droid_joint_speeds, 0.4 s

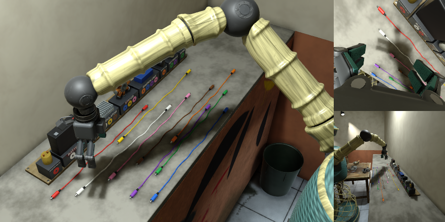R joints 129 16 52 86 -49 -74 35, 793 7 1175, -1 0 -100, 27 -96 0, 112. Torso joints 669. Base. Camera 289 648 2053, 28 -68 -67, -92 -38 0

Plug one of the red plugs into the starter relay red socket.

[-0.04, -0.06, 0.01, -0.06, -0.01, 0.00, -0.02, 0.00, 0.002, 0.000, 0.000, 0.000]
